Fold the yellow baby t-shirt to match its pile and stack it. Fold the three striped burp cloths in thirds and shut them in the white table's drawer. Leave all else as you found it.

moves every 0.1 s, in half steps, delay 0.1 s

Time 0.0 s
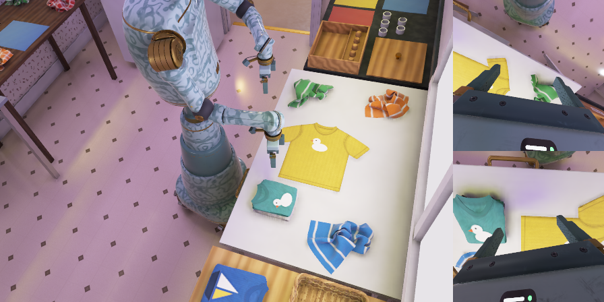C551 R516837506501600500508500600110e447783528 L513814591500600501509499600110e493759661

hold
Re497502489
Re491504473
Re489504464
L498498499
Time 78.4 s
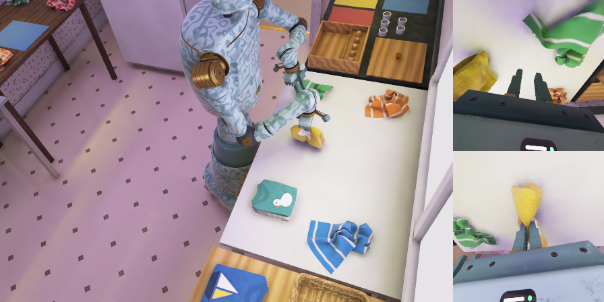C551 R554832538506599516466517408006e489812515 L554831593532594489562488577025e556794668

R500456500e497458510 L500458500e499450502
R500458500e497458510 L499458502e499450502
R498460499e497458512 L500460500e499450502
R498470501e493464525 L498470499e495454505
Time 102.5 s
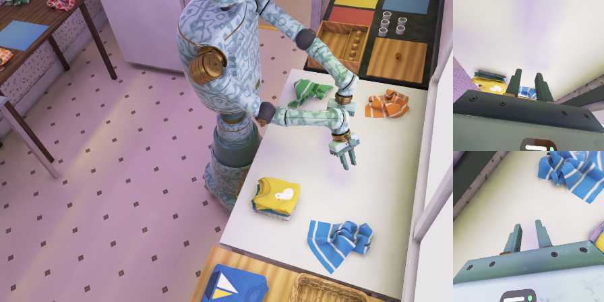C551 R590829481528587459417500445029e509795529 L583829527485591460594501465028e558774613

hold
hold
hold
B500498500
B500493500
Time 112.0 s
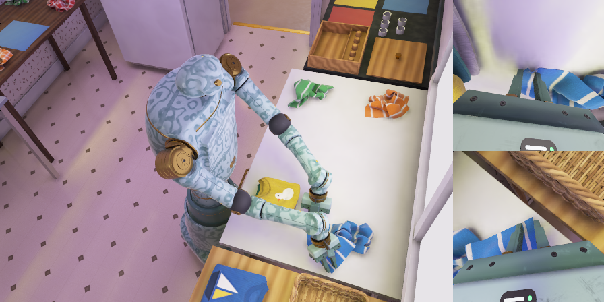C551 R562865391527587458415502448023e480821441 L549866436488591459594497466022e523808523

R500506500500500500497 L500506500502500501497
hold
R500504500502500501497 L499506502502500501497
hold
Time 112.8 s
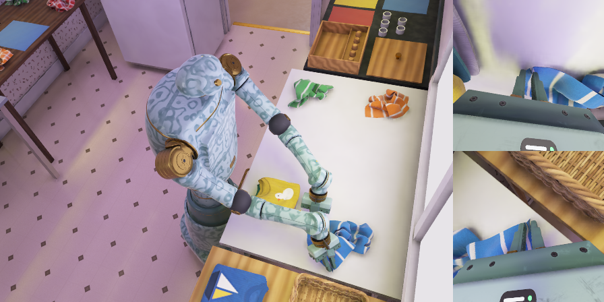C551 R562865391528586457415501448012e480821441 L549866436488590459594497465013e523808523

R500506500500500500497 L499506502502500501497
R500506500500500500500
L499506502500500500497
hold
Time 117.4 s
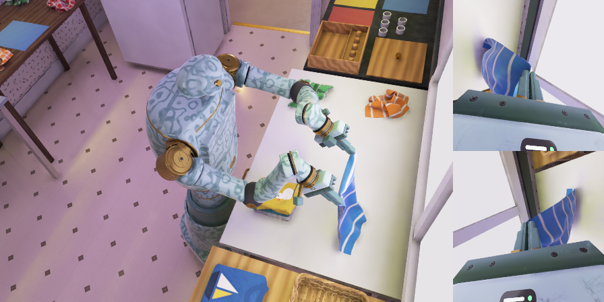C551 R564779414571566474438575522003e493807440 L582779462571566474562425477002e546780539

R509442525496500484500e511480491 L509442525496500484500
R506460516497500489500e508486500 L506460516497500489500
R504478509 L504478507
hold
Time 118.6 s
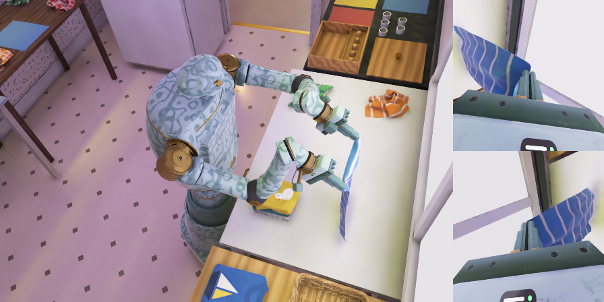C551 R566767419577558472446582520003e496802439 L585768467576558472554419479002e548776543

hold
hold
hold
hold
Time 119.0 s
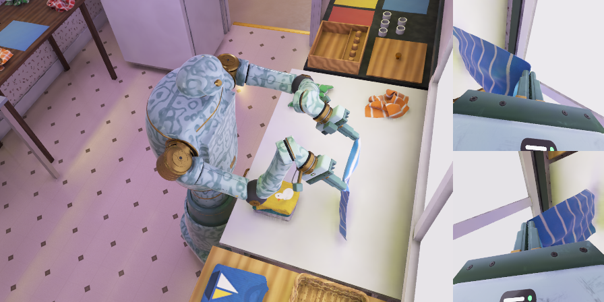C551 R566767419577558472446582520003e496802439 L585768467576558472554419479002e548776543

hold
hold
hold
hold
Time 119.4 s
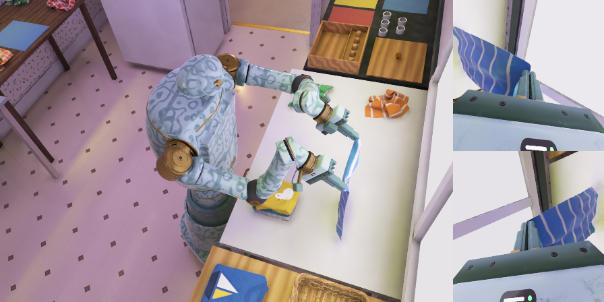C551 R566767419577558472446582520003e496802439 L585768467576558472554419479002e548776543

hold
hold
hold
hold
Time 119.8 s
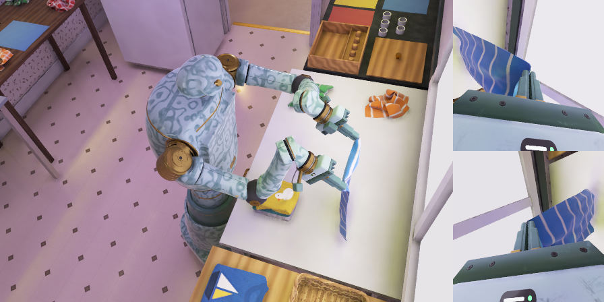C551 R566767419577558472446582520003e496802439 L585768467576558472554419479002e548776543

hold
hold
hold
hold
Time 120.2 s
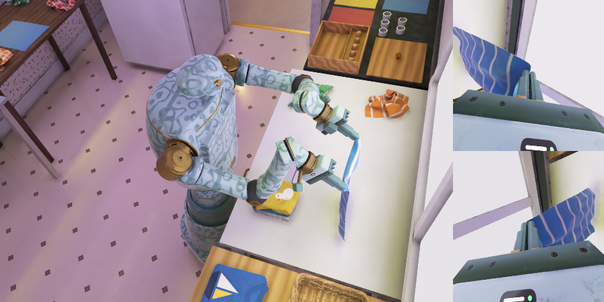C551 R566767419577558472446582520003e496802439 L585768467576558472554419479002e548776543

hold
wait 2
R498498499 L498498501
R498486501e503486542 L498486501498500499500e499484504
R496468501e504462582 L496468501e495466505
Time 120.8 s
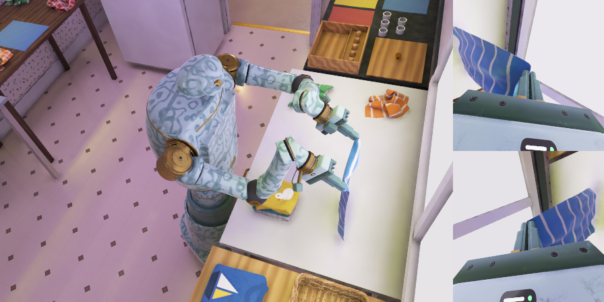C551 R566767419577558472446582520003e496802439 L585768467576558472554419479002e548776543

R495454505e500442589 L495452503e491450504
R495450503498500499500e496438559 L495448503e491448502
R500454500e495446526 L498452499e491450502
R502464499e492456508 L501464498e491458502
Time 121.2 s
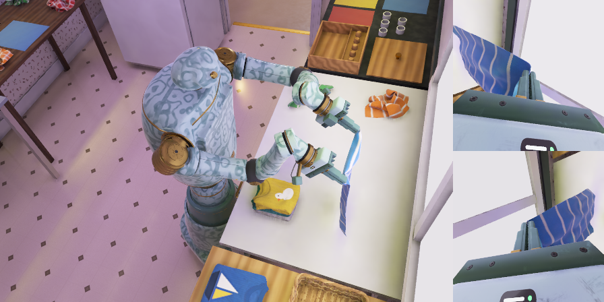C551 R566757419577557472446582520003e496791454 L584757467577558472554418480002e546766544

R502478499e490470506 L502480499e491472502
R500492500e493488502
hold
hold
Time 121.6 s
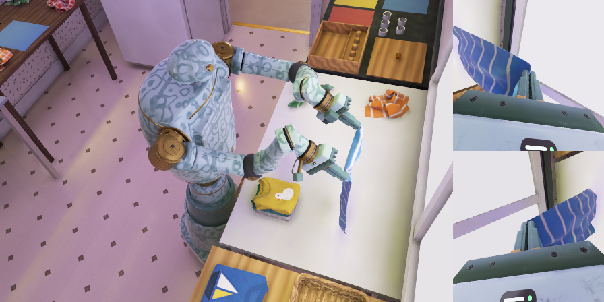C551 R566754419577557472446582520003e495785455 L584754467577558472554418480002e545760544

hold
hold
hold
hold
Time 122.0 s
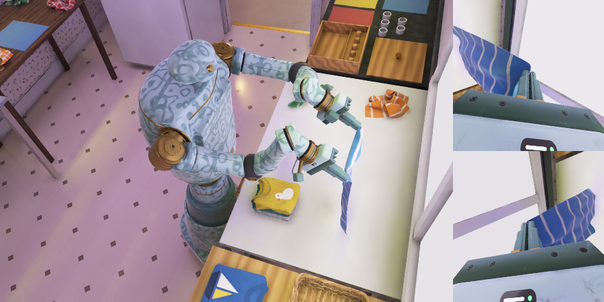C551 R566754419577557472446582520003e495785455 L584754467577558472554418480002e545761544

hold
hold
hold
hold
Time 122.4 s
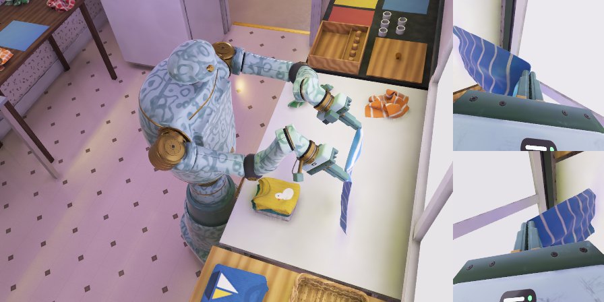C551 R566754419577557472446582520003e495785455 L584754467577558472554418480002e545760544

hold
B500502500
B499508500
B498518500
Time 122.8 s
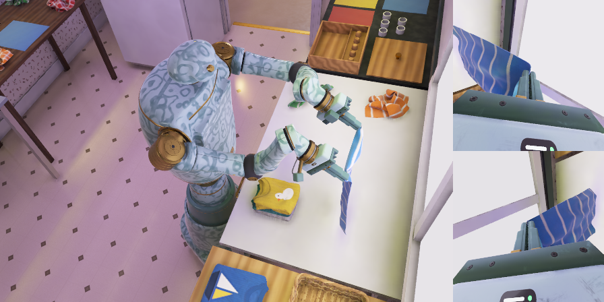C551 R567754419577557472446582520003e495785456 L585754467577558472554418479002e545760546

B497527501
B496535501
B495542501
B494547501
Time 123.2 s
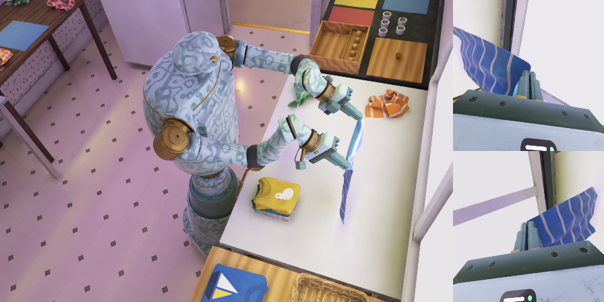C551 R570754431577557472446582520003e498785465 L588754480577558472554418480002e547760555

B494551501
B494552502
B494552502
B494550501
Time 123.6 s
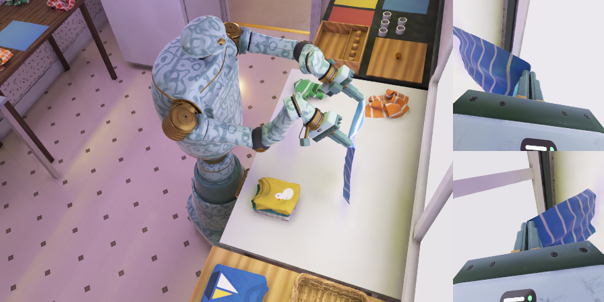C551 R575754453577557472446582519003e503785486 L593754502577558472554418480002e552760576

B495547501
B496541501
B496534501
B497526501
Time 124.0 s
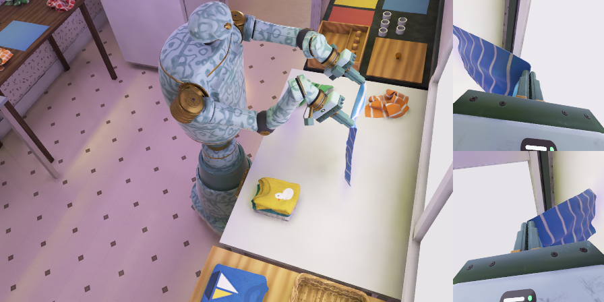C551 R580754473577557473446582519003e508785506 L598754521577558472554418480002e557760596

B498517501
B499508500
L499500496
hold
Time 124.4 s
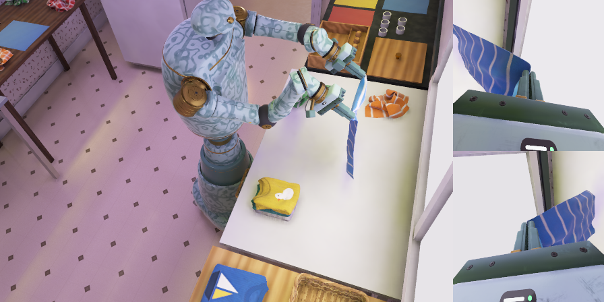C551 R582754479577557473446582519003e510785514 L599754527577558472554418480002e559760604

hold
hold
hold
hold
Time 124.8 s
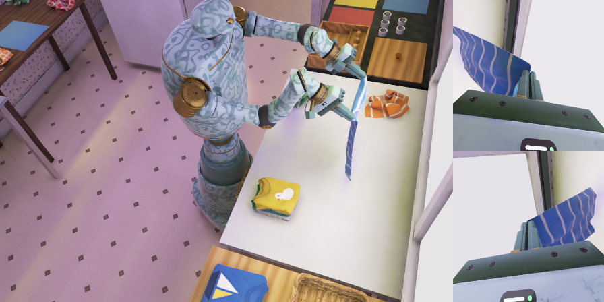C551 R582754478577557473446582519003e510785514 L599754527577558473554418480002e559761604

hold
hold
hold
hold
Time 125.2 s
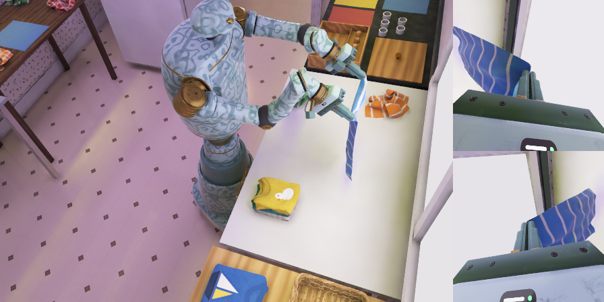C551 R582754478577557473446582519003e510785514 L599754526577558473554418480002e559761604

Re497508472
R498498499e495514436
R499498498e492514417
Re491508414
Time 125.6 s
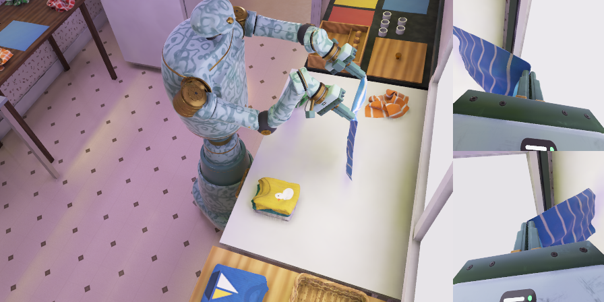C551 R582754478577557472446582519003e509787508 L599754527577558473554418480002e559760604

Re488502418
Re487496420
R499500502e488492432 L501500504
R507508510502500501500e494496469 L510506515
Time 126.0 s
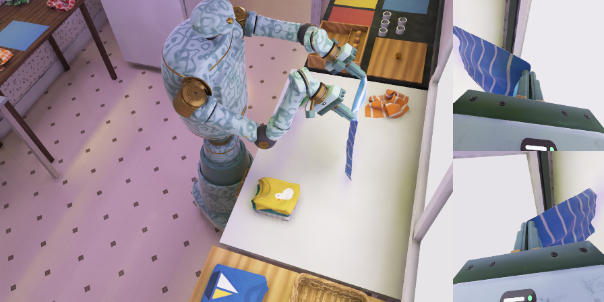C551 R582754479577557473446582519003e507787487 L600754527577558473554418480002e559761604

R517514521501500502500 L519514528501500502500
R524522534501500504500 L526524542501500504500
R523528537501500504500 L526530547501502504500
R515534529503502505500 L519534536501502504500
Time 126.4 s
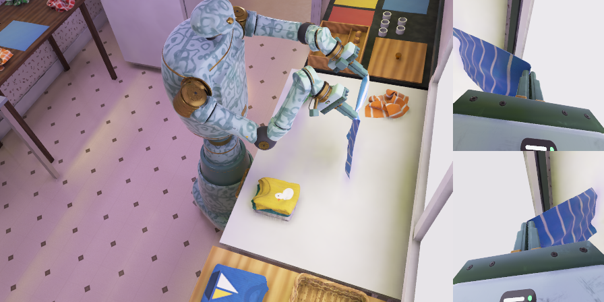C551 R586758483576559473444580520003e507787489 L604758533575560473556420480002e559762609

R503534519503502505500 L508532525501500504500
R488536513 L489536516503500505500
R472538511501500504500e479530494 L473538513
R458540515501500504500e473534486 L458540517503500503500
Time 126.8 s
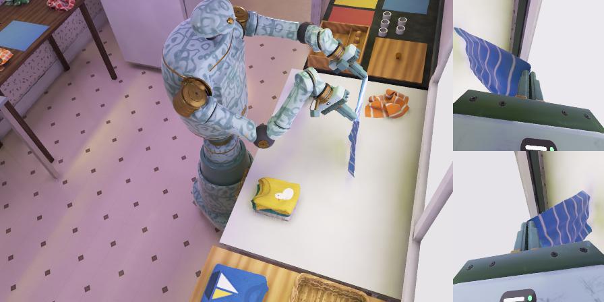C551 R585765488574562473442578522003e506790494 L604766538573563473559422478002e559767616

R449538519503500505500e469534485 L449540519503500505500
R445536520502500507500e470530481 L445538520502498507500
R442536521504500509500e473522472 L442536521504498509500
R440534523504500509500e475516462 L440534523504500509500
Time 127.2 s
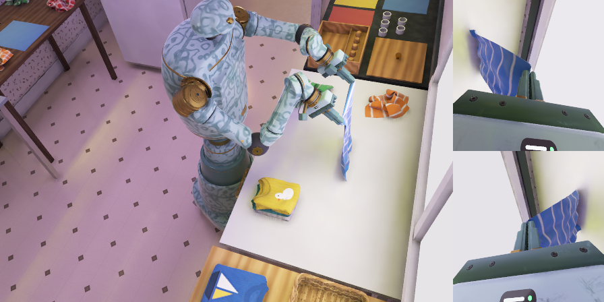C551 R575774492571565474439576523003e500797491 L593774542571565474561424478002e557772620

R437532524504500509500e475506449 L435532523505500512500
R435526525504500509500e478476407 L432532527505500512500
R432526527506500510500e480442372 L428532526505500512500
R429530524505500512500e482428379 L428532526505500512500
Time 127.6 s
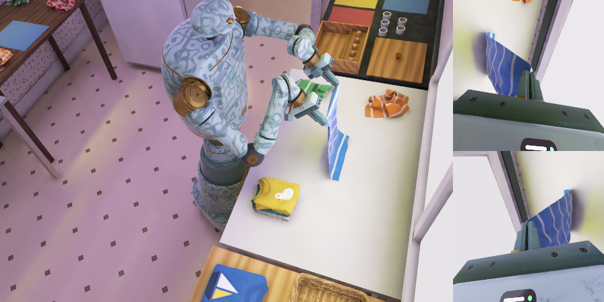C551 R562780497567570475434571524003e494798479 L580781547566571475566429475002e556775624

R430534522504500514500e484434410 L431530524505500512500e509470521
R433534523504500514500e486450438 L435534525505498512500e511462522
R437534524505500512500e488464459 L439536525505498512500e508472515
R445536520505500512500e489478472 L444538522505500512500
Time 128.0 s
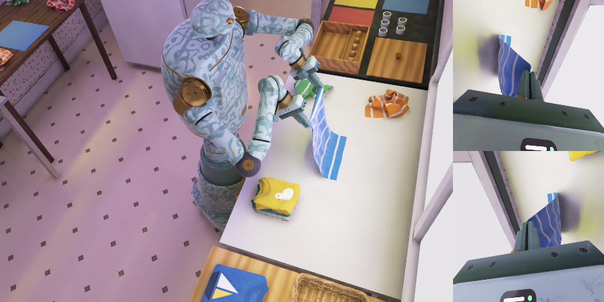C551 R547787502561576477429565526003e491786459 L566788552561576478571435474002e557771628

R450540517506500514500e488492482 L449540519504500514500
R453544518506500516500e488504492 L454544516506500516500
R455550519508500517500e484514498 L456548517508500517500
R458554515508500517500e482522499 L458552515508500517500
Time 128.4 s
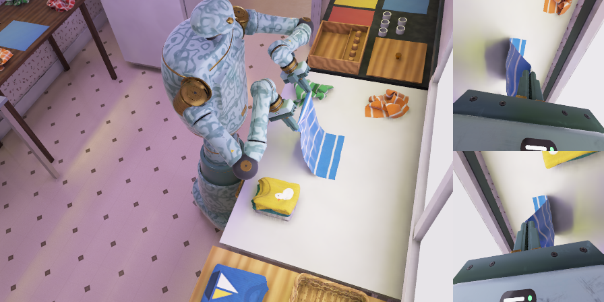C551 R537797506553582480423557529003e488784455 L555797556553583480577443471002e557771630

R461556514506500516500e478530504 L460556516506500516500
R463556513505500518500 L463556515506500516500
R465554515505500518500 L465556513506500516500
R465554513506500516500 L468554512506500516500
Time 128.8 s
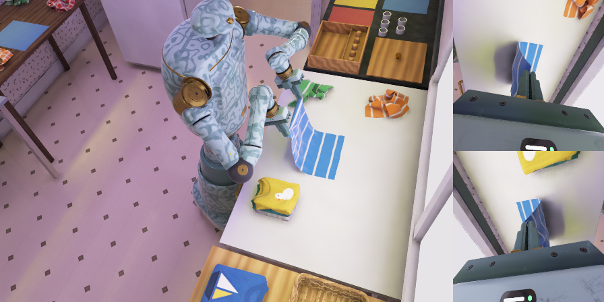C551 R528810509541590485416544531003e482792456 L546811559542590485584456469002e554778632

R468554512506500516500 L468552512505500518500
R470552510506500516500 L468552512506500516500
R470550510506500516500 L470550510506500516500
R472550511506500514500 L472550511506500516500e476538510
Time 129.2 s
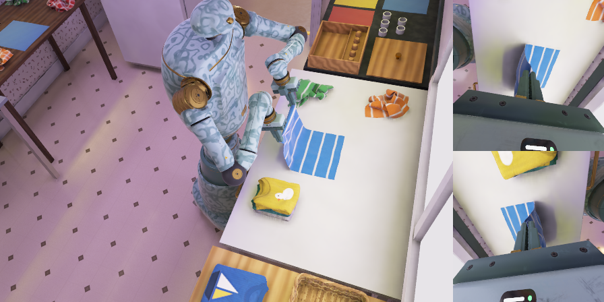C551 R521821511530595489411532533003e475800459 L540822562531595489589467467002e550785634

R473550509506500514500 L475548509506500514500e474538511
R475550509506500514500 L476548510506500514500e476534512
R477546508504500514500 L477544508504500514500
R483536508503500511500 L483536508503500511500
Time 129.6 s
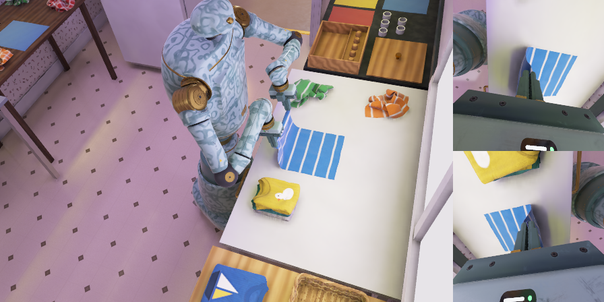C551 R516831513521597493409522534003e468806462 L535831563521597493591478466002e546791635

R488524505502500509500 L490524506502500507500
R493512502 L495512503501500504500
hold
hold
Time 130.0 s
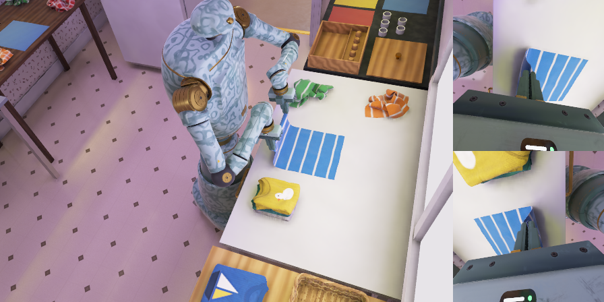C551 R514835514516598494408517534003e465809464 L533836564516598494592482466002e543794637

hold
hold
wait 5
R504502499504500507500 L504502499504500507500
R511506497506500514500 L511506499506500514500
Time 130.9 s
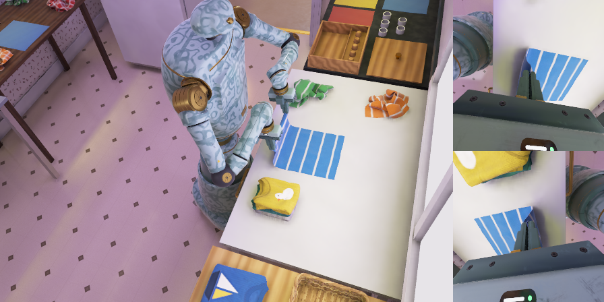C551 R514835514516599494408517534003e465809464 L533836564516599494592483466002e543794637

R520512495509500521500 L519510497509500521500
R524514494509500525500 L524514496509500525500
R527518493511500526500 L527518493509500527500
R528520489510500524500 L529522492508500525500
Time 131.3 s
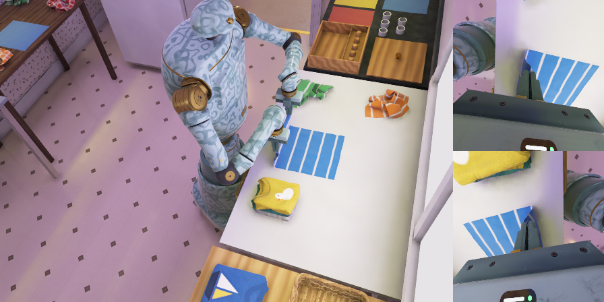C551 R519838513499600500406499535003e469809466 L538838564499600501594501466002e545793636

R530524488508500523500 L530524490508500523500
R530526490508500523500 L530526488509500521500
R530528488509500521500 L530528488509500521500
R528528489509500521500 L530528490509500521500
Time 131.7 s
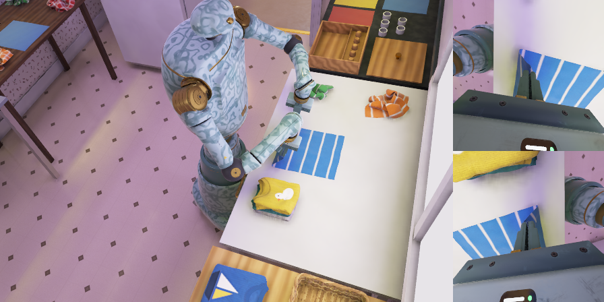C551 R526843510482598507408480534003e475808470 L544844561482598507592519466002e546793631

R525530491509500521500 L527530491509500521500
R524530490507500521500 L525532491507500521500
R524532490507500519500 L525532491507500519500
R523534492507500519500 L525534491507500519500e493510450
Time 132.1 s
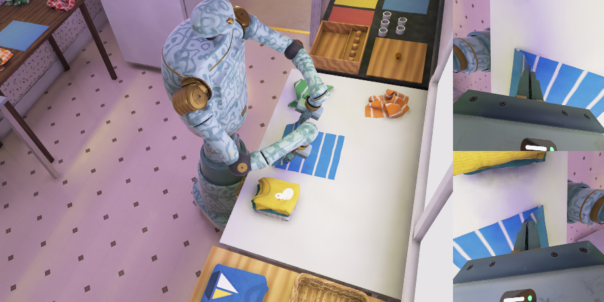C551 R531850508466593513412464532003e482807475 L550851559466593513587537468002e546794623

R521536491507500519500 L523536492507500519500e490508445
R519534491507500519500 L521536493507500519500e489504441
R519534493505500518500e542484549 L521536493508500517500
R516536494506500516500e547480557 L518538495508500517500
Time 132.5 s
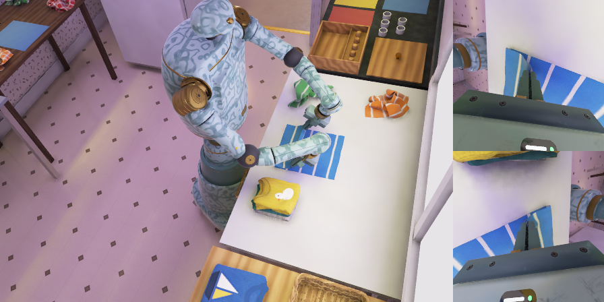C551 R536857506453586518419450529003e490804482 L555858557452586518581551470002e545795611

R512530495504500514500e542476549 L516530496505500512500
R507520498504500509500e532478536 L509520496504500507500
R502510499501500504500 L504510499
hold
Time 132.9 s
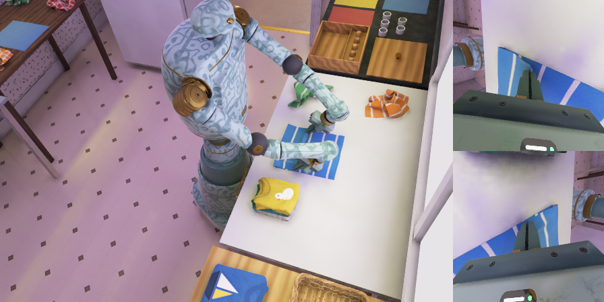C551 R539863506445581521424441527003e499799492 L557864556444580521575559472002e542793597

R498500499
hold
hold
hold
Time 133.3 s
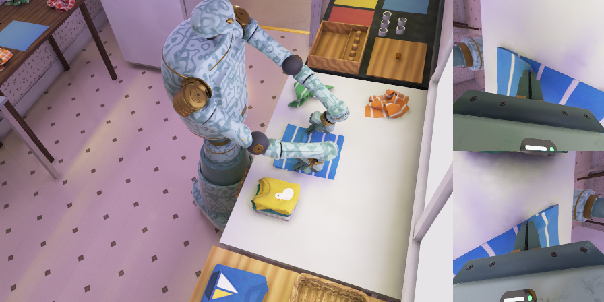C551 R539863506445581521424441528003e499799493 L557864556445581521576559472002e542793596

R500498500497500495521 L499498502497500495522
R500496500496500491500 L499496502496500491500
R498494499494500486500 L499496502496500486500
R499496498492500483500e463532492 L500498500492500483500
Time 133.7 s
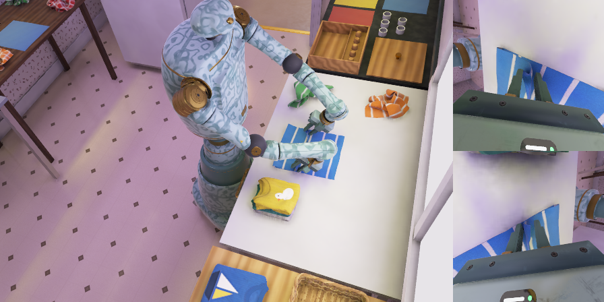C551 R539863506449584519421445529024e497801492 L557863557449584520578555471024e543794600

R498498499491500481500 L500496500491500481500
R500498500491500479500 L500496500491500479500
R500500500494500484500 L500498500492500483500
R500500500497500489500 L498500499495500488500
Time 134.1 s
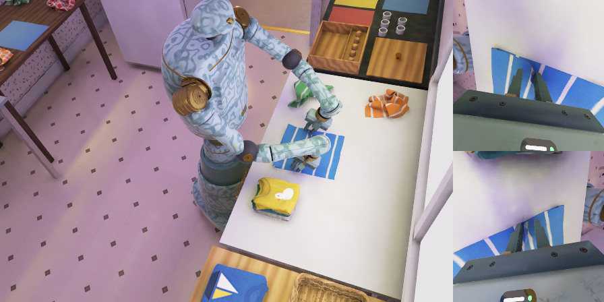C551 R539862505462591514414459532024e489808490 L558863557462591514585541468024e543797609

R500502500498500493500
R500500500
L500500500
hold
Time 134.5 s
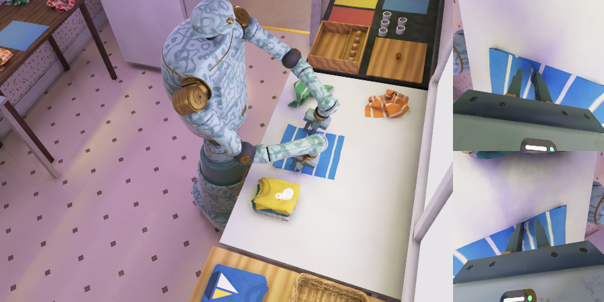C551 R539862505465593513413463532024e486810490 L558863557465593513587537468024e543797612

R500500500500500500504 L501498498498500499504
R505500497497500495500 L507498498497500495500
R514498496496500491500 L514500496497500489500
R523498492494500484500 L525498492495500482500
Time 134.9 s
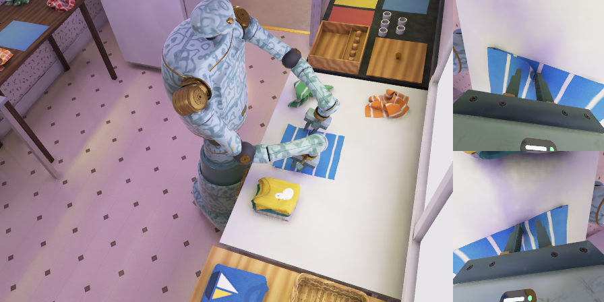C551 R540863505467594512412465533028e486810490 L559863556467594512588535467028e543797613

R532496490493500479500 L532494488491500479500
R540490490491500479500 L539488488491500479500
R544484491493500481500 L543484487493500481500
R549476489494500484500e521490520 L547476486494500484500
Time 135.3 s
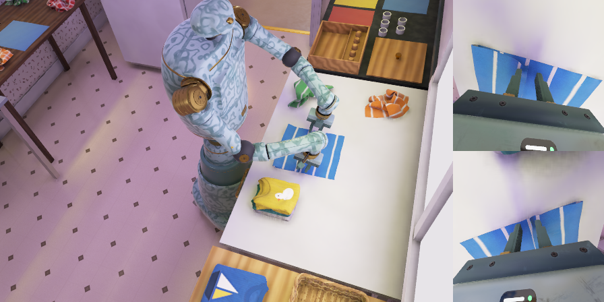C551 R547861503481598507408479534028e485811493 L566862554481598507592520466028e543797614

R553470488494500486500 L552468485494500484500
R558466487494498486500 L554466486496500486500
R560470486496498486500 L556468486496500486500
R560474486496500491500 L556472485496500491500
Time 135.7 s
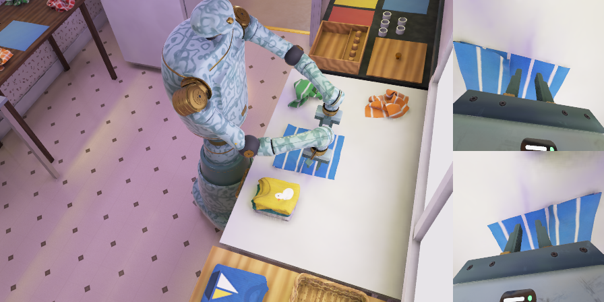C551 R560854500492600503406492534028e493806497 L579855550492600503593508465028e547793612

R558478485496500493500 L558478485498500493500
R560480486498500493500 L559482483498500493500
R560484486497500495500 L557484483498500493500
R549488489497500495500 L546488486497500495500
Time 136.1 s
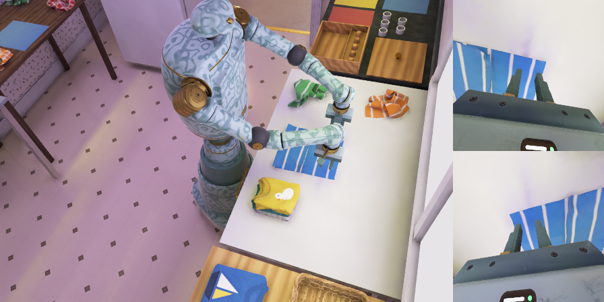C551 R573850497496600501406496534028e503795500 L591851547497600501594503465028e549787604

R535492493 L532492490
R518496497 L516496496
L505496497
L500498500501500498500
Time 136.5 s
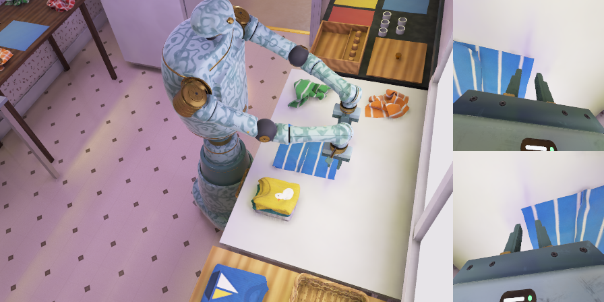C551 R578850496497600501406497535028e507789501 L595850546497600500594503465028e549784600

hold
L499502502
R500510500e500514515 L500512500e498520499
R500528500e504534537 L500530500e496546499
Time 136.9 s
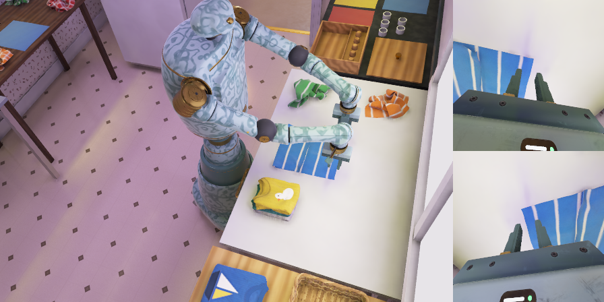C551 R578850496498600500406498535028e507790501 L596850546498600501594502465028e549784600

R499546504e506548547 L498544499e496566499
R499552502e508546546 L500550500e496568499
R498546499e508544540 L500544500e498564499
R498532501e505546528 L499532502e501560504
